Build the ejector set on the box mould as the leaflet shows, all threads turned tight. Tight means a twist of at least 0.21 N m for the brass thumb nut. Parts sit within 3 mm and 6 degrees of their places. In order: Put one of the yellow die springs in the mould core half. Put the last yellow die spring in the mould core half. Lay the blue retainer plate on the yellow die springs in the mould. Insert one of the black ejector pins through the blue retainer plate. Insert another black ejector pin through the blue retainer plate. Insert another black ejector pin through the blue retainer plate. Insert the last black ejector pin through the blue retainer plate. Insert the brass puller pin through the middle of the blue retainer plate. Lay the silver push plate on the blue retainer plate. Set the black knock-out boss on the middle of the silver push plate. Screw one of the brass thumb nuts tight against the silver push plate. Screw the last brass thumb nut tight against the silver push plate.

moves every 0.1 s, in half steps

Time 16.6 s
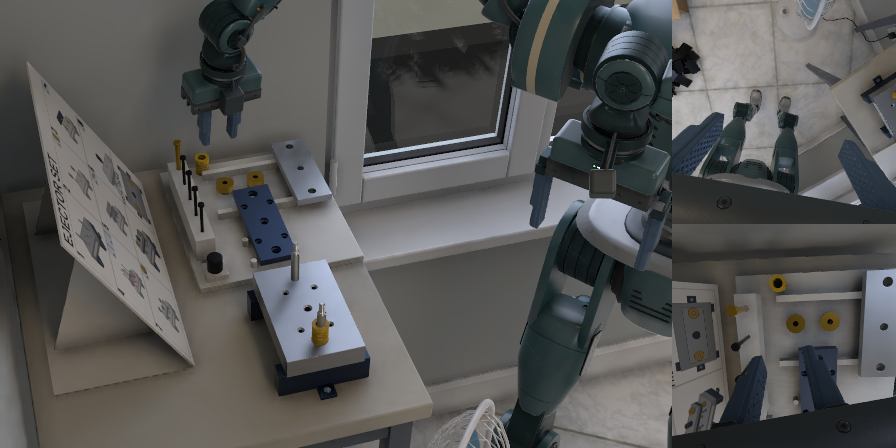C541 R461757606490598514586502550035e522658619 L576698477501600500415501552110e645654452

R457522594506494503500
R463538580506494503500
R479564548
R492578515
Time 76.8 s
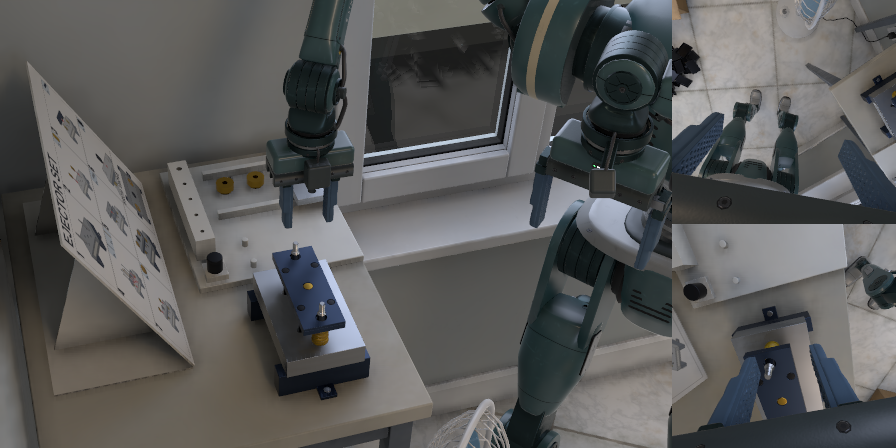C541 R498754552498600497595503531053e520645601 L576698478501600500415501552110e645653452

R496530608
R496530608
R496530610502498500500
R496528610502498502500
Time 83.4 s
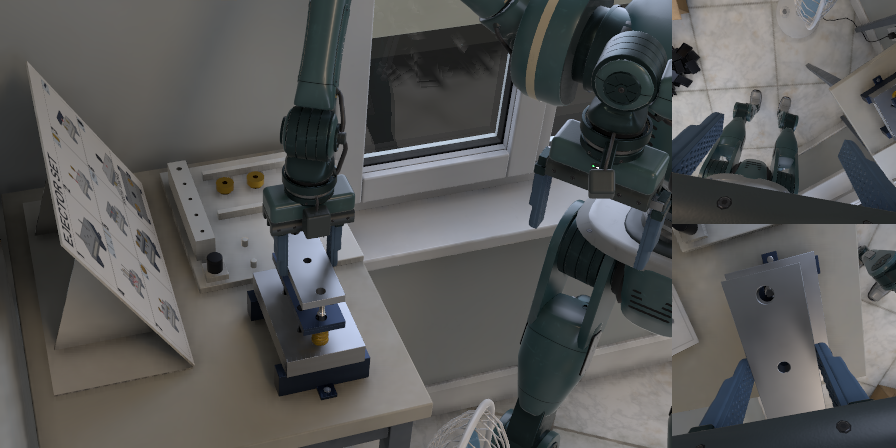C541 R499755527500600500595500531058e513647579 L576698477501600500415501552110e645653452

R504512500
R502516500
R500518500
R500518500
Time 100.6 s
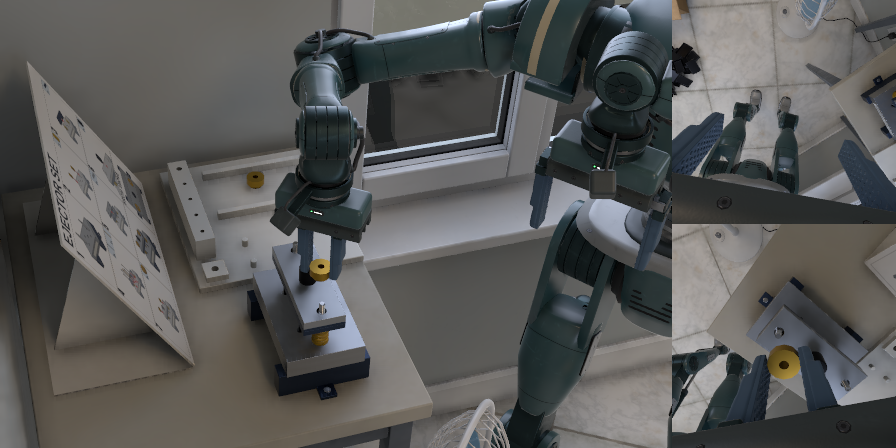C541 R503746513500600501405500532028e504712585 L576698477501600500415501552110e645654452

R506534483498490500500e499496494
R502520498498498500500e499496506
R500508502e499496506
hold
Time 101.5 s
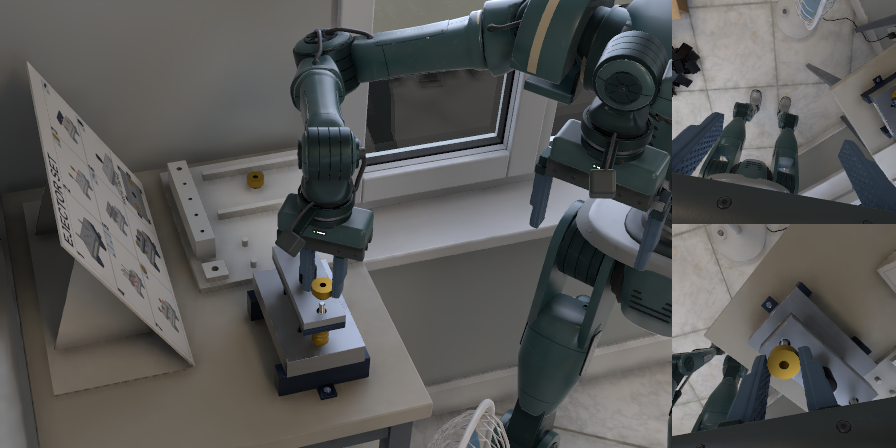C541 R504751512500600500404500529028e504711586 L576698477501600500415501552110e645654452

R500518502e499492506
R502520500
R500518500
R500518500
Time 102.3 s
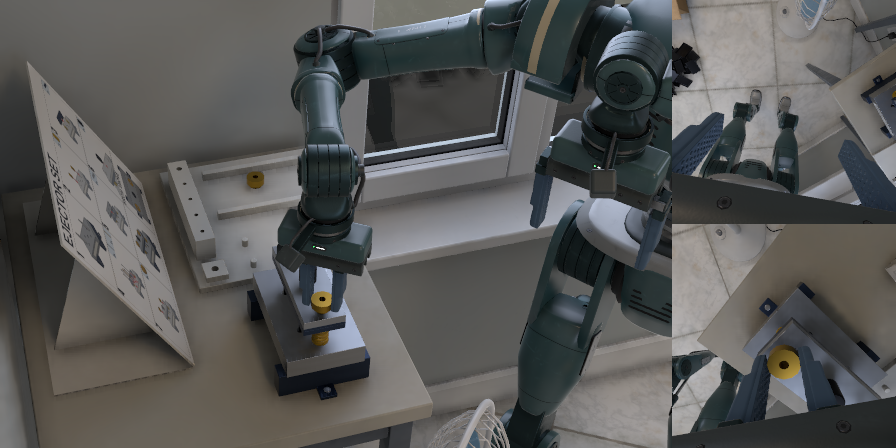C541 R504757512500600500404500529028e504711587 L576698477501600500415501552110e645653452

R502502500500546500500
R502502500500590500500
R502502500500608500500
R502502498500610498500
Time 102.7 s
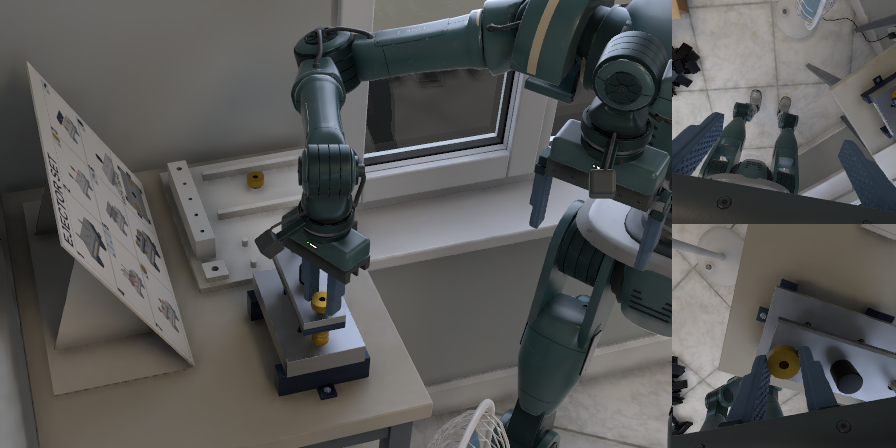C541 R504757512499600500432500574028e505712587 L576698477501600500415501552110e645653452

R504502498500610498500
R504502498500608500500
R504502498500608498500
R504502496500610498500
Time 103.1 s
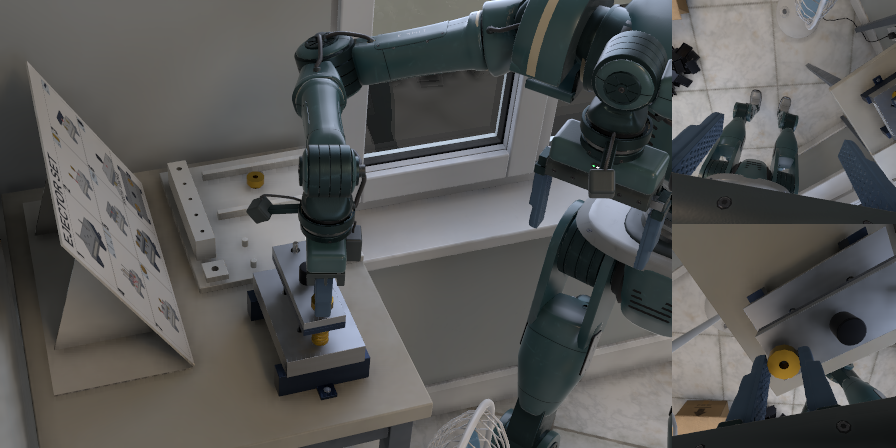C541 R504757512499600500507500600028e505714586 L576698478501600500415501552110e645653452

R504502496500610498500
R505502494498608498500
R503502494498608498500
R503502494498610498500e507520493
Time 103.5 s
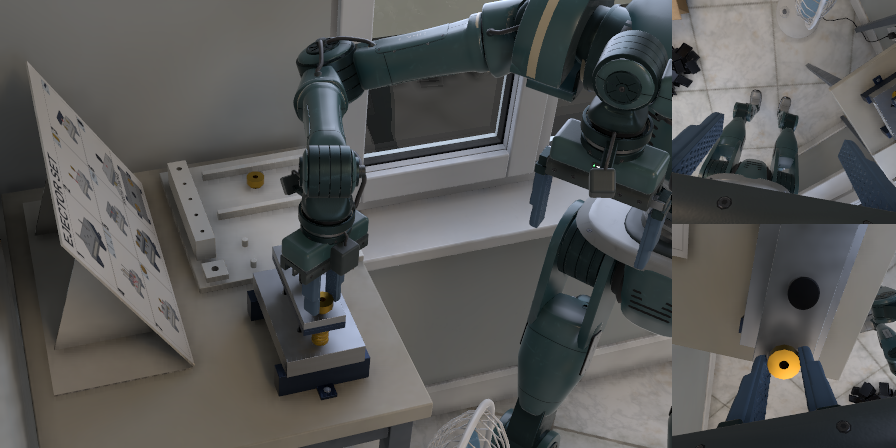C541 R504757512499600500578500563028e506716586 L576698478501600500415501552110e645653452

R503502492498610500500
R503502492498608500500e500502498
R501502492498608500500e498496500
R501502492498610500500
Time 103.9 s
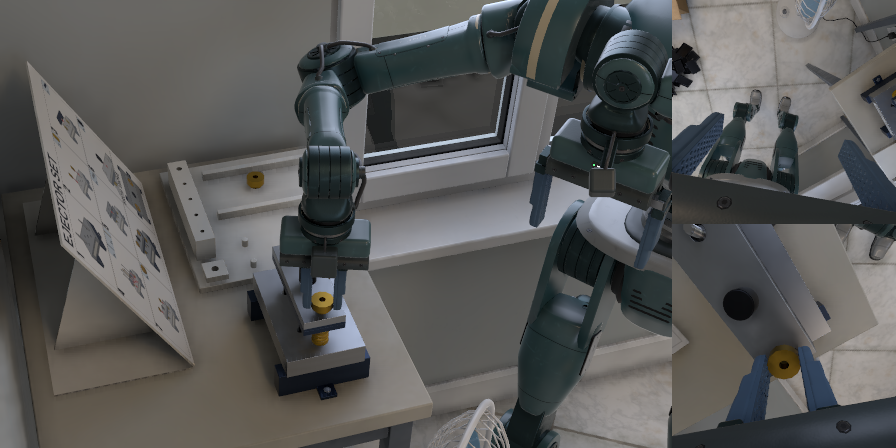C541 R504757512499600501599501487028e506717585 L576698478501600500415501552110e645653452

R499502492498610500500
R499502494498610500500e498496502
R499502494498610500500
R499502494498610500500
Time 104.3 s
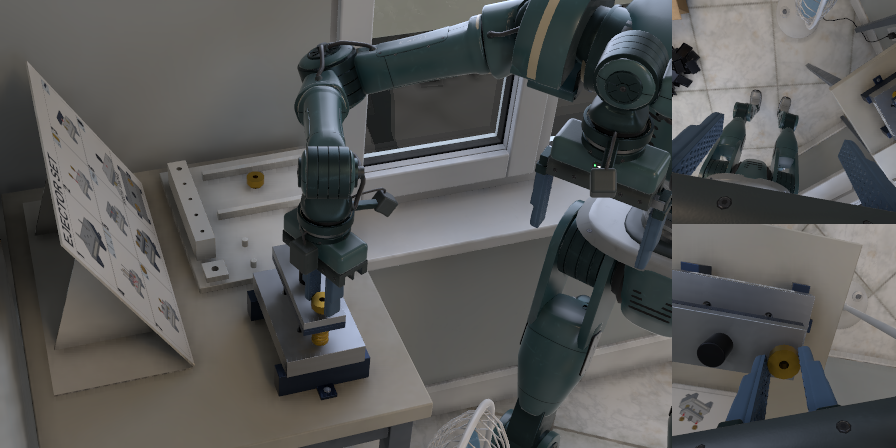C541 R504757512500600501557501418028e506718585 L576698478501600500415501552110e645654452

R497502494498608502500e502504502
R497502494498608502500e498494502
R496502496498610502500
R496502496498610502500
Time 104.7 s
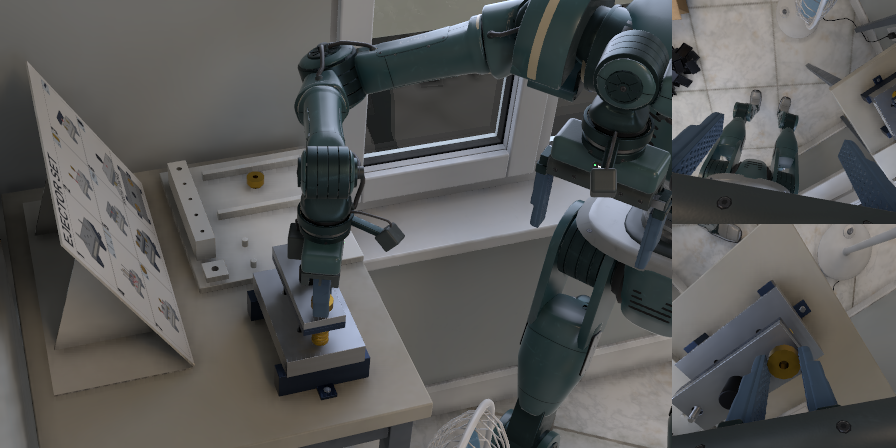C541 R504758512500600501480501402028e506718585 L576698478501600500415501552110e645654452

R496502496498610502500e502502500
R498502498498610502500e498492502
R498502498500610500500
R498502498500604500500
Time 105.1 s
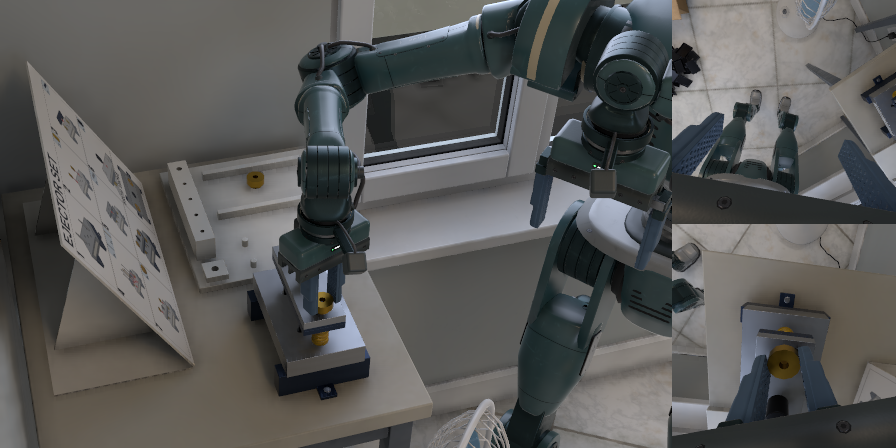C541 R504758512500600501415500447028e506718585 L576698478501600500415501552110e645654452

R498502498498564502500
R498502498500522500500
R498502498500504500500
hold
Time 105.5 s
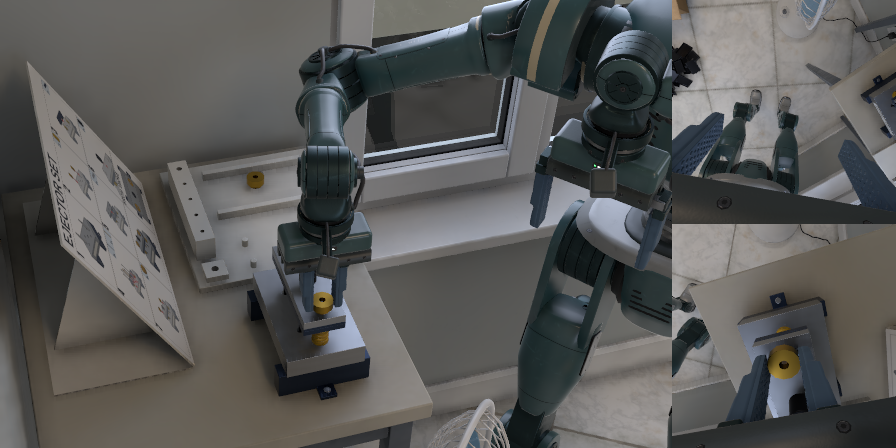C541 R504758512500600500403500474028e507719585 L576698478501600500415501552110e645654452

R498502498498500500510
R498502498498500502509
R498502500500498502500
hold
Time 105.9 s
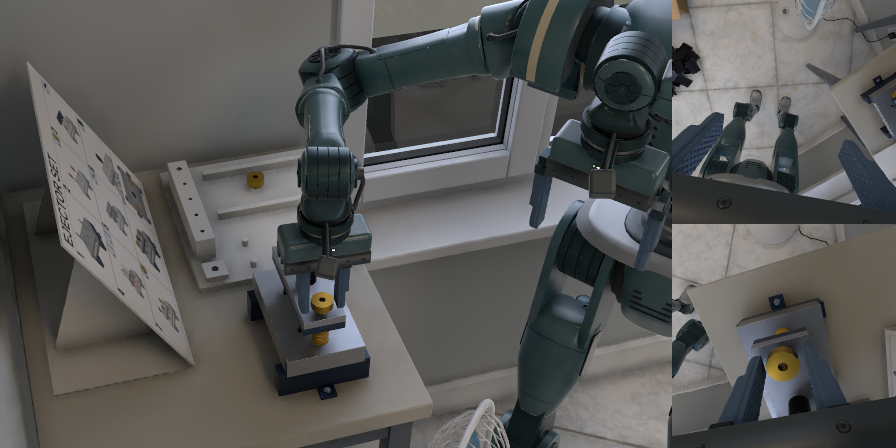C541 R503758512499600500403499474037e507719586 L576698477501600500415501552110e645654452

R500498500500492500500
R500498498500454500500
R500500498500414500500
R500500500500394500500
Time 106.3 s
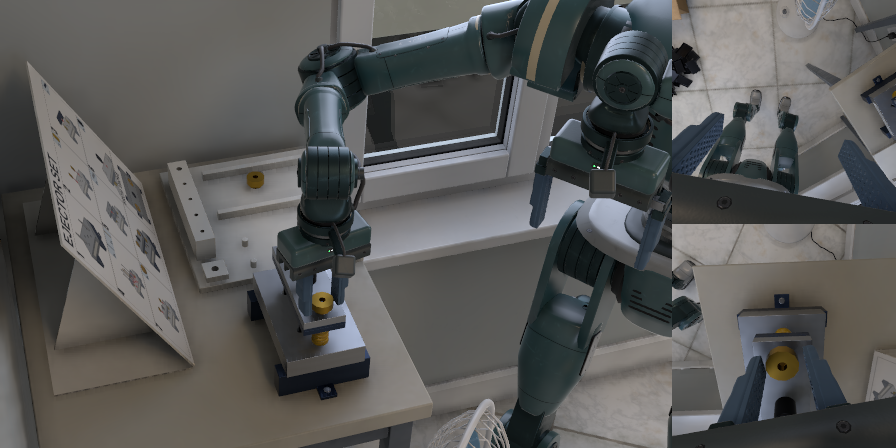C541 R503758512499600500417499444037e506718586 L576698477501600500415501552110e645654452

R498500500500390500500
R498500498500390500500
R500500498500390500500
R502500498500390500500
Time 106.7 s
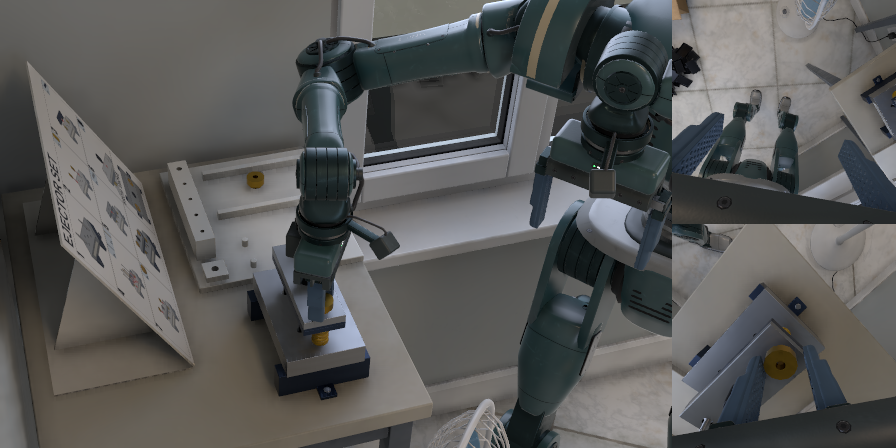C541 R503758512500600500485500401037e505715586 L576698477501600500415501552110e645654452

R502500500500390502500
R500500500500390502500
R500500498500390500500
R500500498500390500500
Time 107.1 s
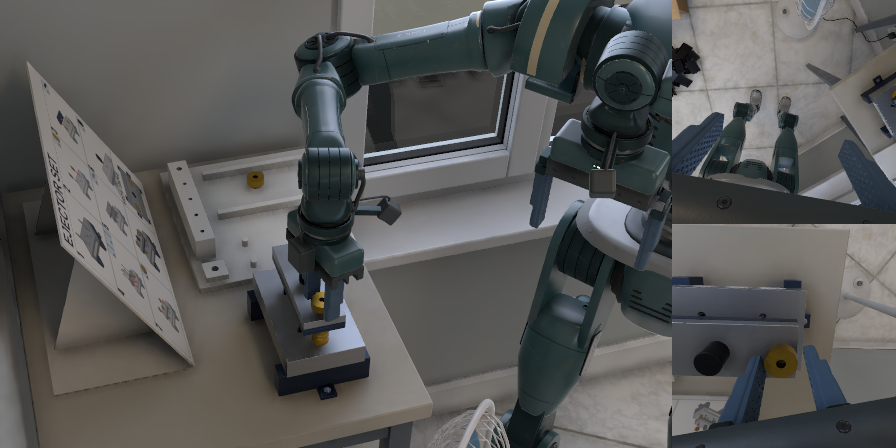C541 R503758512499600500562501421037e505713586 L576698478501600500415501552110e645654452

R502500500500390500500
R502500500500390500500
R502500500500390500500
R502500500500390500500
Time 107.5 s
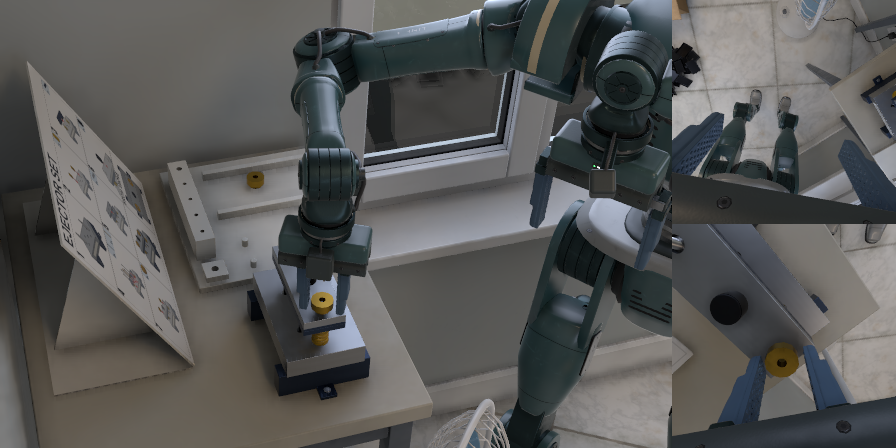C541 R504758512499600500600501492037e504712586 L576698477501600500415501552110e645654452

R502498500500390500500
R502500502500390500500
R502500502500390500500
R500500502500390500500
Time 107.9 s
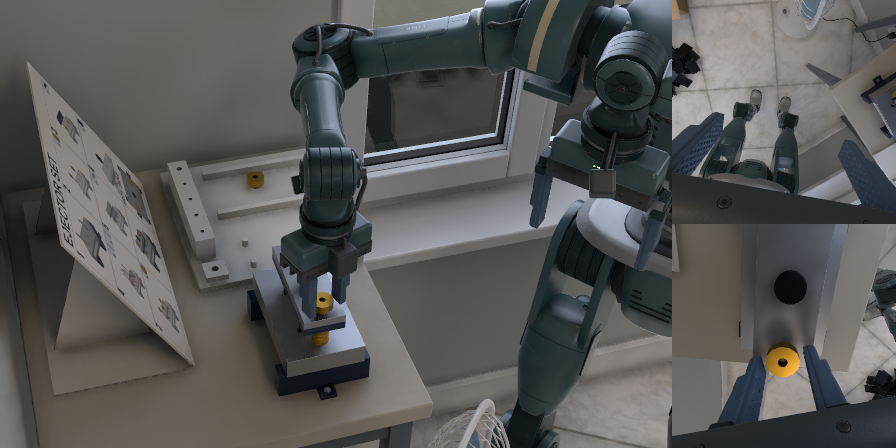C541 R504758512499600500574500568037e504710586 L576698477501600500415501552110e645654452

R500500502500390500500
R500500502500390500500
R500500502500390500500
R500500502500390500500
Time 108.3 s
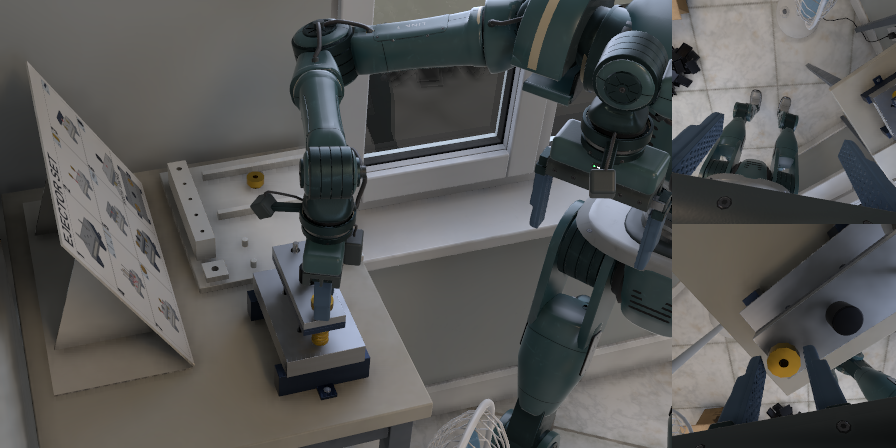C541 R504758512499600500501500600037e504709587 L576698477501600500415501552110e645654452

R498500500500390500500
R498500500500390500500
R498500502500390500500
R498500502500390500500
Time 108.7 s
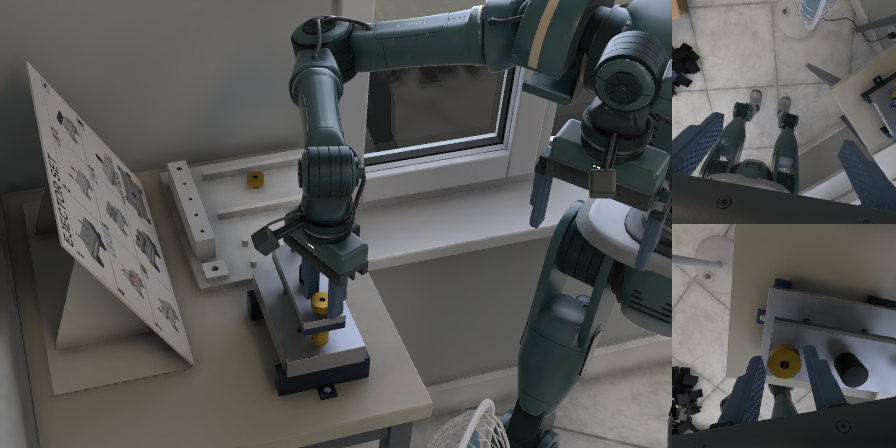C541 R504758512500600500427500568037e503708587 L576698477501600500415501552110e645654452

R498498500500398500500
R500500500500434500500
hold
hold
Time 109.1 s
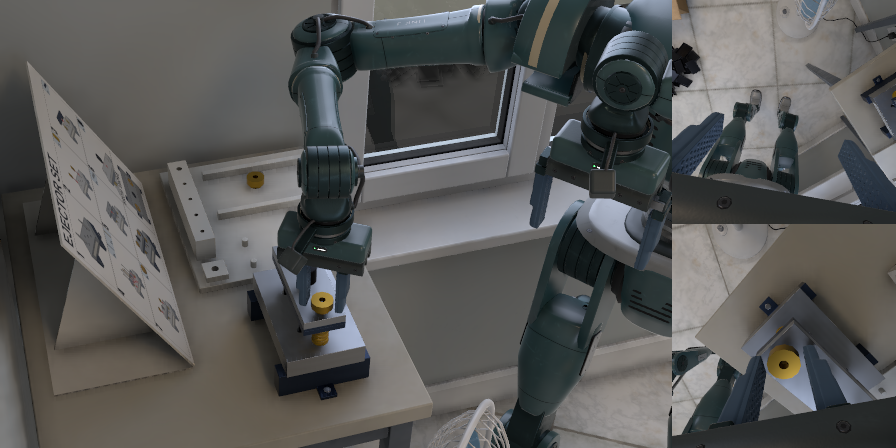C541 R504758512500600500403500525037e503707587 L576698477501600500415501552110e645654452

R500500500500500500463
hold
hold
hold
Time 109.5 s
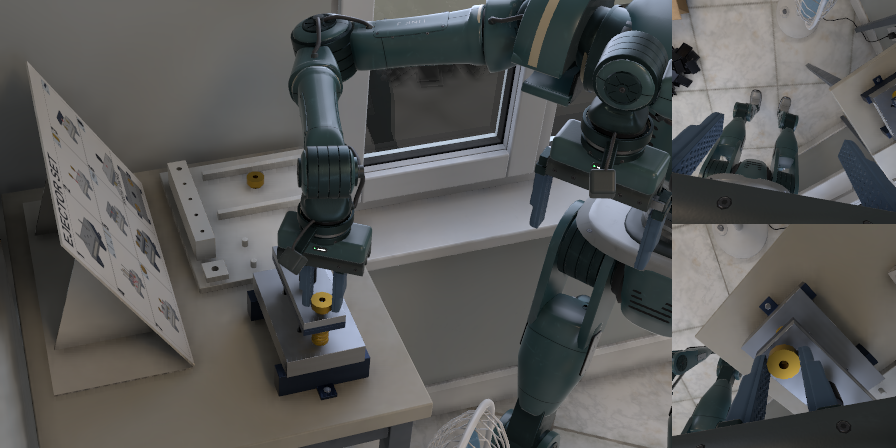C541 R504758512500600500403500525028e503707587 L576698477501600500415501552110e645654452

R500500500500508500500
R500500500500546500500
R502500500500588500500
R502500500500606500500
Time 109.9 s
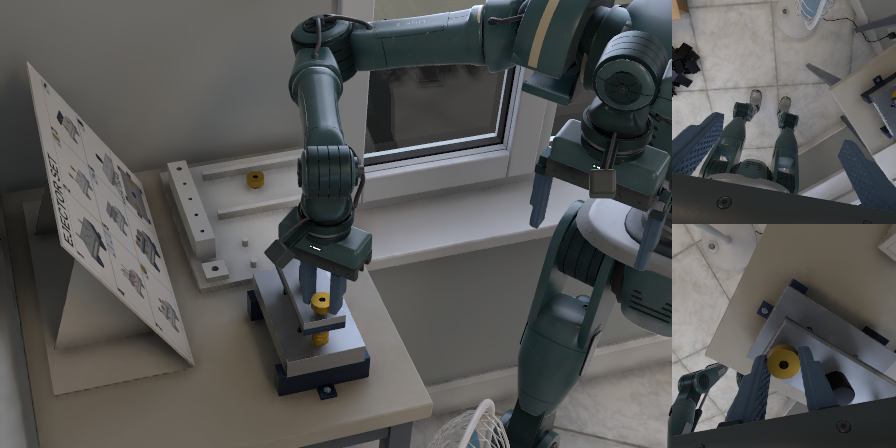C541 R504758512500600500417500556028e503707587 L576698477501600500415501552110e645654452

R502500498500610500500
R502500498500612500500
R502500498500610500500
R502500498500610500500
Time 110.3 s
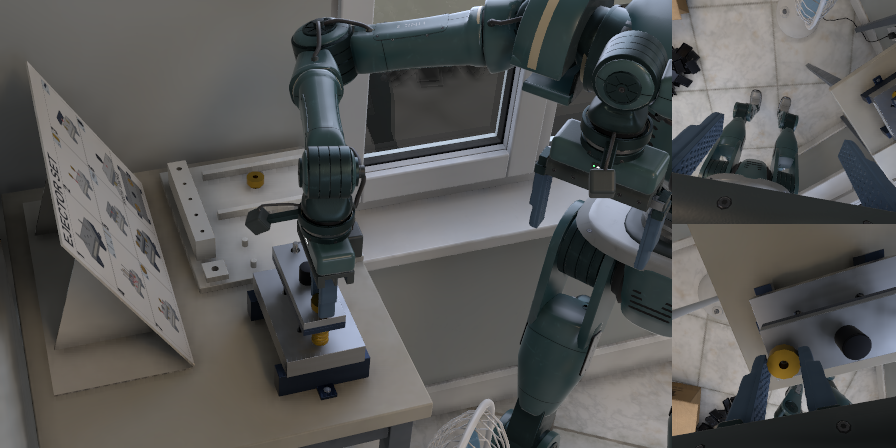C541 R504758512499600500485500599028e504709587 L576698478501600500415501552110e645654452

R502500496500612500500
R502500496500610500500
R502500496500610500500
R502500496498612498500
